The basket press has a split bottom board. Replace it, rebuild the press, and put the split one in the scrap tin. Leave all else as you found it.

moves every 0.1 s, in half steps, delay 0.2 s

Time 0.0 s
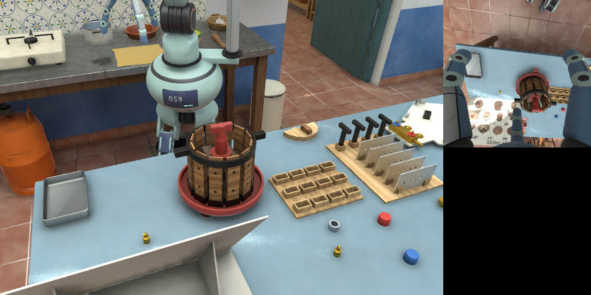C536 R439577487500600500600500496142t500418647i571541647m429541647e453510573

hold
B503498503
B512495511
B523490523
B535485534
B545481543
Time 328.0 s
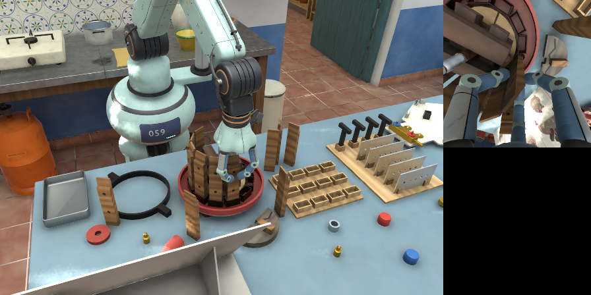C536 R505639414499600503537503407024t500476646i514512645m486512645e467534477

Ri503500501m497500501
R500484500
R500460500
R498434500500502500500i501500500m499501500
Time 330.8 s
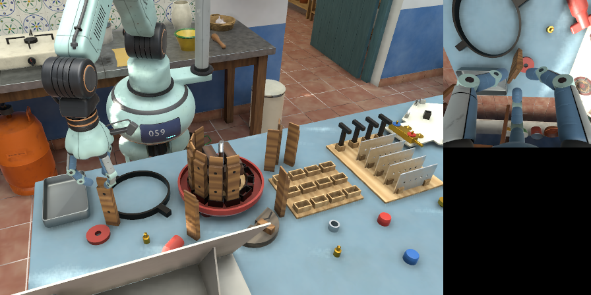C536 R430634401501600505485505401033t500475646i521512646m478512646e436529474

R500534500t500504500i496498500m504498500
R500520500
Rt500504500m504498500
Rt500504500i496498500m504498500
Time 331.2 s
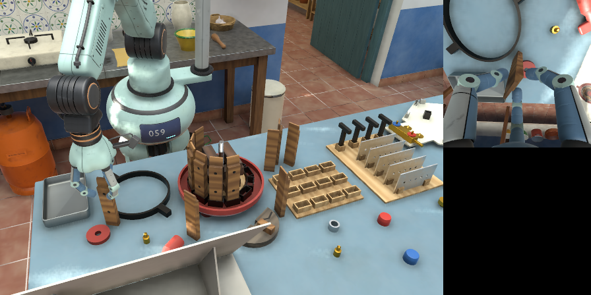C536 R429642401501600505485505401030t500477646i520511646m480512646e436532471

Rt500504500i496498500m504498500
Rt500504500i496498500m504498500
Rt500499500i499499500m504497500
Rt500506497i493495496m507495496
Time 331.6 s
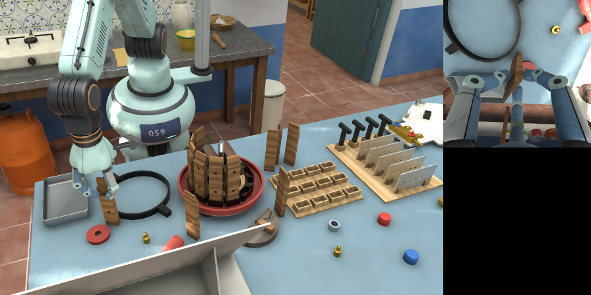C536 R430642401501600505485505401022t500481646i516510646m484510647e436532471

R500496500t500519490i478486485m522486485
R500480500t500530481i466480471m533480471
R500458500500498500500t500533478i469480471m531480471
R500432500500488500500i472480472m528480472
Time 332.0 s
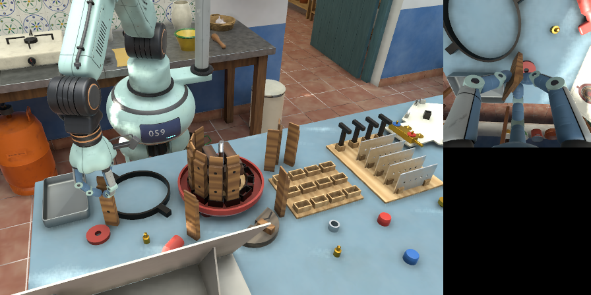C536 R430642401501600505485505401012t500482646i510508644m491508644e436532471

R502412501500480500500t500532479i473480473
R516394504500474500500
R533388508498470499500
R564398515498466499500
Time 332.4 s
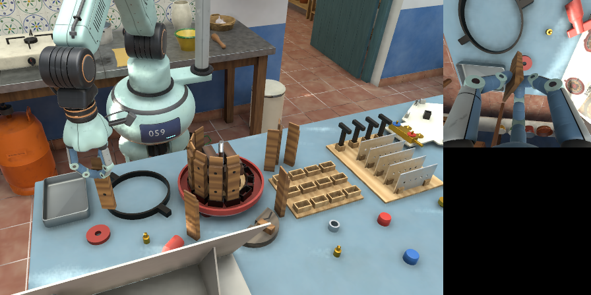C536 R430625401500600505495505400007t500484645i505508642m495507642e436528476

R590420520500466500500
R607438522502468500500
R615452522502470500500
R620458525500470500500
